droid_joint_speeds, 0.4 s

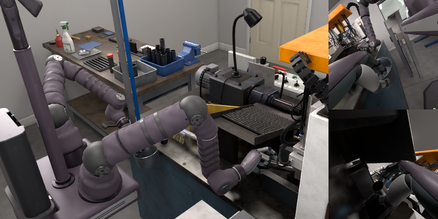R joints 21 53 -7 112 -14 -91 -37, 672 -462 70, 79 -47 -39, 54 24 81, 32, tips 17 17 140, 24 64 141, 6 64 140, -9 36 58, -23 35 52. L joints 63 52 55 134 0 24 -96, 356 82 5, -10 -43 -90, -16 90 -41, 0, tips 16 -35 139, 21 -49 140, 5 -44 138, -12 -45 136, -27 -53 120. Torso joints 582. Camera -284 -1085 986, 50 71 -50, 78 -62 -9

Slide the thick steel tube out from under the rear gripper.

[0.18, -0.08, -0.23, 0.16, -0.83, -0.23, 0.47, 0.85, -0.003, -0.001, 0.001, 0.000, 0.000, 0.000, 0.000, 0.000, 0.000, 0.000, 0.000, 0.000, 0.000, 0.002, 0.000, 0.00, 0.00, 0.00, 0.00, 0.00, 0.00, 0.00, 1.00, 0.000, 0.000, 0.000, 0.000, 0.000, 0.000, 0.000, 0.000, 0.000, 0.000, 0.000, 0.000, 0.000, 0.000, 0.000, 0.000]
